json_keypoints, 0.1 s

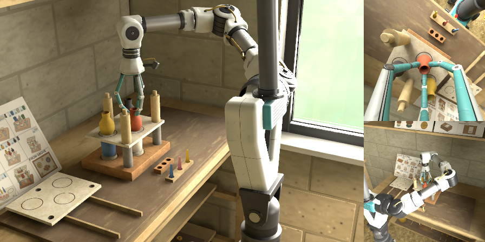R 549 -167 217, 1 1 -100, -5 100 1, 26, tips 0 -19 199, 16 10 199, -17 10 200. Base. Camera -350 1142 887, 43 -80 -41, -88 -47 -2
{"arm": {"points": [547.6, -168.1, 336.7, 549.9, -189.5, 216.4, 547.7, -143.6, 217.0], "thumb": [0.0, -19.4, 199.3], "index": [16.4, 9.9, 199.4], "middle": [-16.8, 10.1, 199.9]}, "base": [0.0, 0.0, 0.000]}

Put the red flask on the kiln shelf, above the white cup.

{"arm": {"points": [547.6, -168.2, 336.6, 550.0, -193.7, 216.3, 547.5, -139.7, 216.9], "thumb": [0.0, -24.4, 199.3], "index": [21.4, 12.9, 199.4], "middle": [-21.8, 13.1, 199.9]}, "base": [0.0, 0.1, 0.000]}
